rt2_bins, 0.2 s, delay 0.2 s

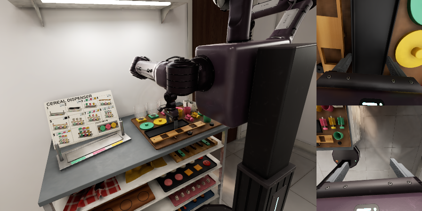R 361 -470 1210, 0 0 -100, 7 -100 0, 110. L 488 26 825, 1 0 -100, 100 0 1, 90. Base. Camera -351 521 1355, 84 -40 -36, -46 -88 -8

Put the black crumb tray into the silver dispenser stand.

0 128 128 128 128 128 128 0 128 129 137 128 128 128 65 128 128 128
